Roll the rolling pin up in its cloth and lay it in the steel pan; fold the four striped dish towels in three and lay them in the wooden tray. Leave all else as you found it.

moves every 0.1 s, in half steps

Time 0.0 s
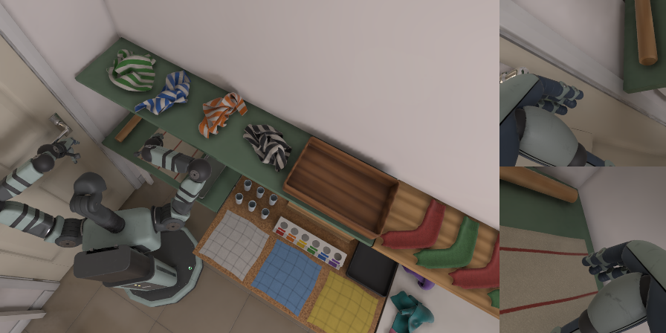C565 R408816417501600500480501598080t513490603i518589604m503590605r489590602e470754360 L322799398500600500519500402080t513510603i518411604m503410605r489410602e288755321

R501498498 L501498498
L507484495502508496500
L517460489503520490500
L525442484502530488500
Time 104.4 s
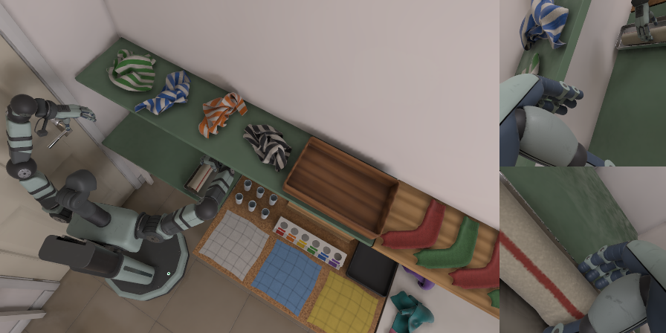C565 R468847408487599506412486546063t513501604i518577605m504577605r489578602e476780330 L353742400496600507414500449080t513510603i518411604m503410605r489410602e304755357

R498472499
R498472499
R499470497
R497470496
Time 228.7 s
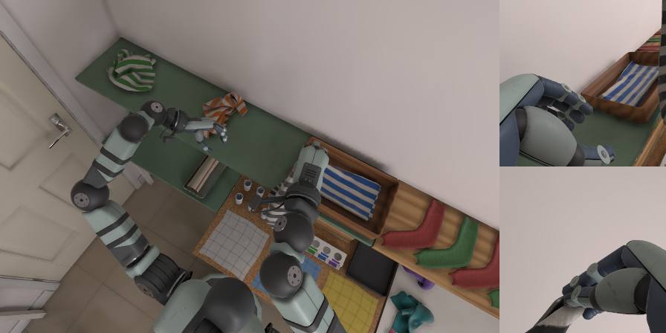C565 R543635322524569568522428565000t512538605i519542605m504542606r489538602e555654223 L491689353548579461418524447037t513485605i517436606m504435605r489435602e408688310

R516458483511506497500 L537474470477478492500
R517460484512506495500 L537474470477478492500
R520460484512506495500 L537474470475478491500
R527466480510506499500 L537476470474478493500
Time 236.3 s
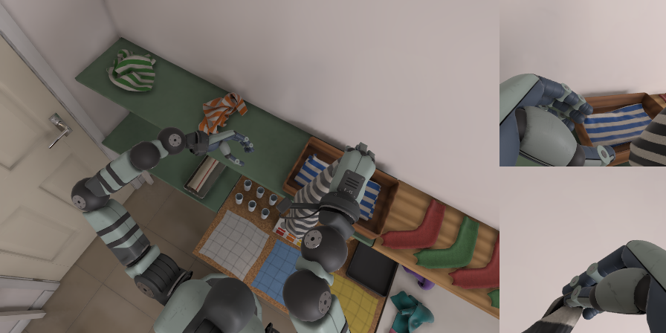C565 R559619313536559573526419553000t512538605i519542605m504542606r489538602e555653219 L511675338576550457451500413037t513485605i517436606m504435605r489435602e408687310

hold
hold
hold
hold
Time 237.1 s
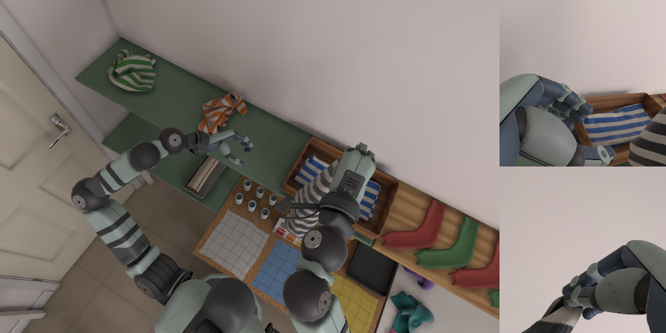C565 R559619313536559573526419553000t512538605i519542605m504542606r489538602e555653219 L511675338576550457451500413037t513485605i517436606m504435605r489435602e408687310

hold
hold
R500498496500492500500 L504500497
R502498496500482500500 L504500500500502500500
R504500497500478500500 L506500501500504500500
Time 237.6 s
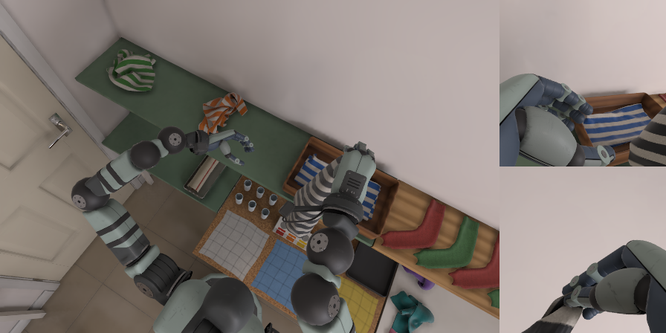C565 R558618314530559575521419555000t512538605i519541605m504542606r489538602e558653219 L511675338575550457450500413037t513485605i517436606m504435605r489435602e409687310

R505500498499478502500 L506500501502506501500
R504498497499478502500 L504502502
R501498498500476500500 L501502503500504500500
R496498498498476499500 L502500501500504500500
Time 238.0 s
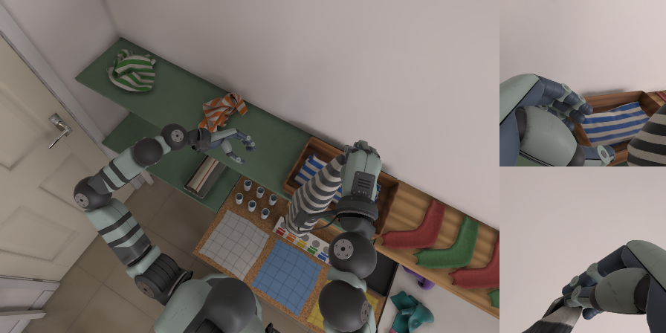C565 R558619314516560578512420559000t511538605i519541605m504542606r489538602e566655217 L512676339573550454447500415037t513485605i517436606m504435605r489435602e409687311

R499498497498476499500 L504500502500504500500
R501498498500478500500 L504500502500504500500
R503500499500478500500 L504500502500504500500
R503500499499478502500 L504502500500504500500
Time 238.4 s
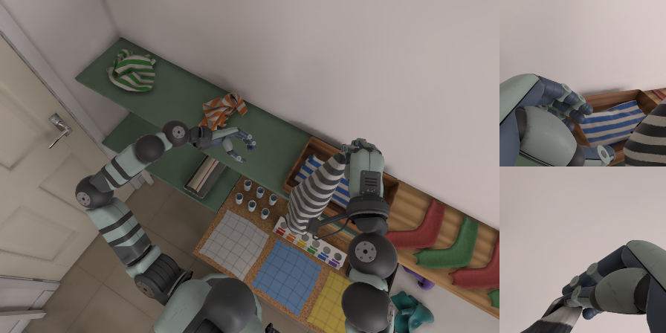C565 R558619315504561579502421561000t511538605i519541605m503542606r489538602e572658218 L513676340572550452445500417037t513485605i517436606m504435605r489435602e411687312

R503498499499476502500 L504502500500506500500
R501498498500476500500 L504500502
R500498500498476499500 L504498502500504500500
R500498500498478499500 L502500501500504500500
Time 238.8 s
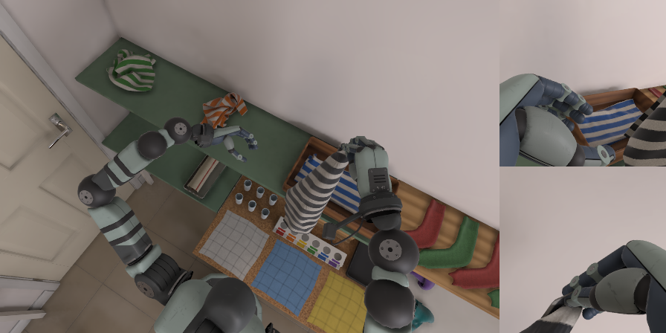C565 R557618316490562578492421561000t511538605i518541605m503542606r489538602e576660219 L513676341570550449442500419037t513485605i517436606m504435605r489435602e412687313

R500498500500478500500 L502502501500504500500
R501500498500478500500m501487493 L502502501500504500500
R502500501498476499500 L504500502500506500500
R500498500498476499500 L504500502
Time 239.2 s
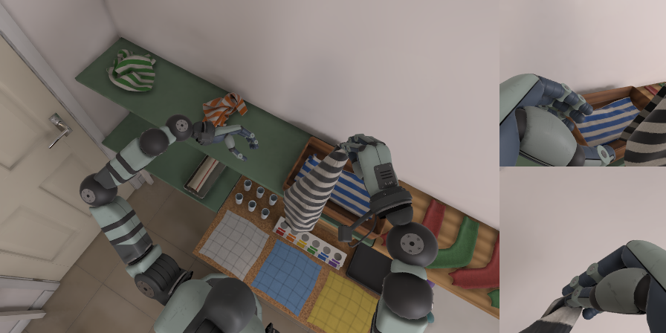C565 R557618316479562575483422560000t511538605i518541605m503542607r489538602e578661222 L514677342569550447439500421037t513485605i517436606m504435605r489435602e413687314

R499500502500478500500 L504500502500504500500
R500500500500478500500 L502500501500504500500
R500500500498478499500 L502500501500504500500
R500498500498478499500 L504500502500504500500
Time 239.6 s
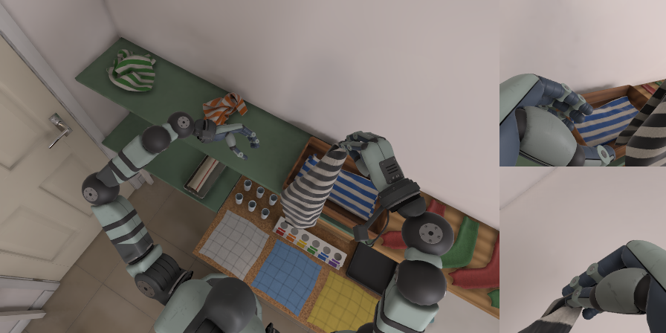C565 R556619317466564569472423557000t510538605i518540605m503542607r489538602e578662226 L514677343567550445437500423037t513485605i517436606m504435605r489435602e414687314

R497498501500476500500 L504500502500504500500
R499500502500476500500 L504502502500504500500
R502500501498478499500e472500539 L504502502502504501500
hold
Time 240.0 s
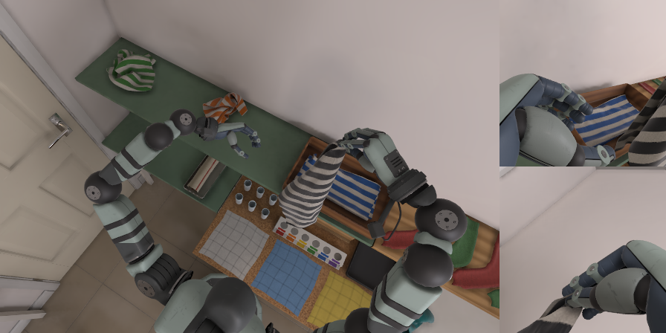C565 R556618318456564562463423553000t510538605i518540605m503542607r489538602e574662233 L515678344565550443434500424037t513485605i517436606m504435605r489435602e415687315

R497500496500496500500 L499498497500502500500
hold
hold
hold
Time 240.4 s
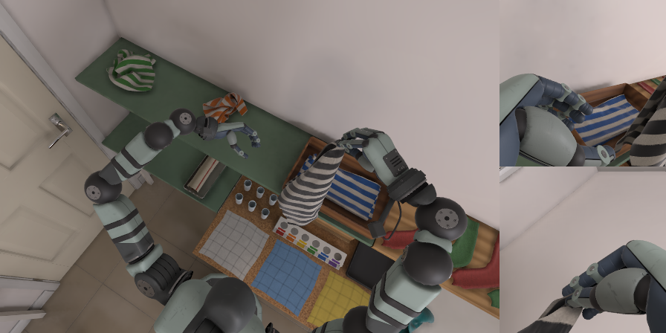C565 R556618318455564562463423552000t510538605i518540605m503542607r489538602e573662234 L515677344565550443434500425037t513485605i517436606m504435605r489435602e416687315

hold
hold
R501500498 L501500498
hold
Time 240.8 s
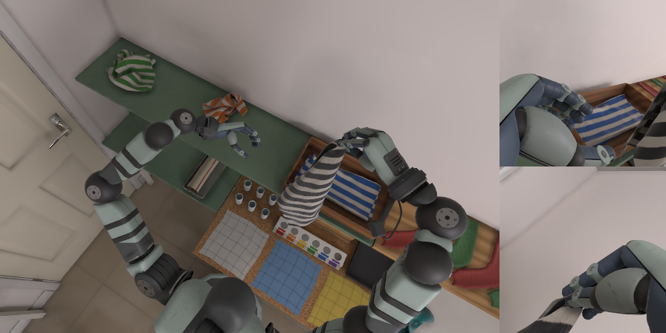C565 R556619318455564562463423552000t510538605i518540605m503542607r489538602e573662234 L515678345565550443434500425037t513485605i517436606m504435605r489435602e416687315

hold
hold
hold
hold
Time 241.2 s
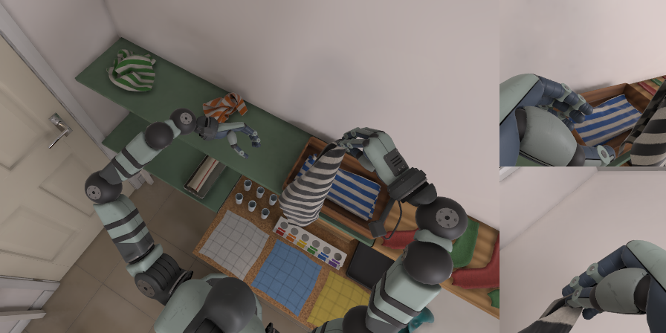C565 R556619318455564562463423552000t510538605i518540605m503542607r489538602e573662234 L515678344565550443434500425037t513485605i517436606m504435605r489435602e416687315

hold
hold
hold
hold
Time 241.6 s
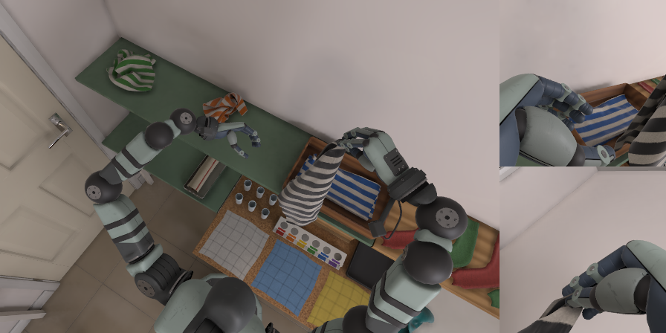C565 R556619318455564562463423552000t510538605i518540605m503542607r489538602e573662234 L515678344565550443434500425037t513485605i517436606m504435605r489435602e416687315

hold
hold
hold
hold
